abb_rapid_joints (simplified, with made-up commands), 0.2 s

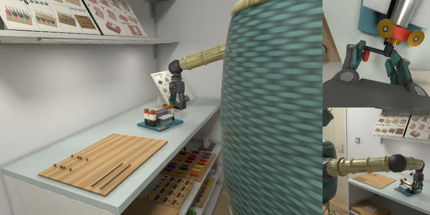R joints 109 50 59 88 -77 -75 -62, 825 -384 82, 0 0 -100, 100 8 0, 64. Torso joints 622. Base. Camera -102 480 395, 76 -60 -24, -63 -77 -7
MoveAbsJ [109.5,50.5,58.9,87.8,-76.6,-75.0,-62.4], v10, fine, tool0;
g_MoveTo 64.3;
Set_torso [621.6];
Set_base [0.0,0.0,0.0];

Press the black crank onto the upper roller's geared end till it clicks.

MoveAbsJ [109.5,50.1,58.8,87.9,-76.5,-74.9,-62.2], v30, fine, tool0;
g_MoveTo 54.6;
